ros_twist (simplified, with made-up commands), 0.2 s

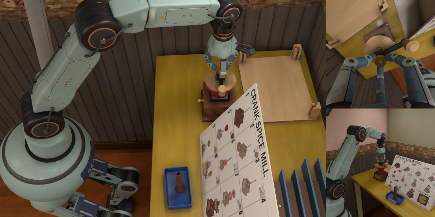R 493 230 1006, 0 0 -100, -79 -61 0, 25, tips 0 -20 147, 17 10 146, -19 10 147. Base. Camera 484 -588 1925, -14 57 -81, 99 12 -8

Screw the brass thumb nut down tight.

twist: {linear: {x: 0.000, y: 0.000, z: 0.000}, angular: {x: 0.01, y: 0.00, z: -0.10}}
gripper: {position: 0.010}
thumb: {thumb_x: 0.000, thumb_y: 0.005, thumb_z: 0.000}
index: {index_x: 0.005, index_y: -0.002, index_z: 0.002}
middle: {middle_x: 0.005, middle_y: 0.007, middle_z: 0.002}
cmd_vel: {linear: {x: 0.000, y: 0.000}, angular: {z: 0.00}}
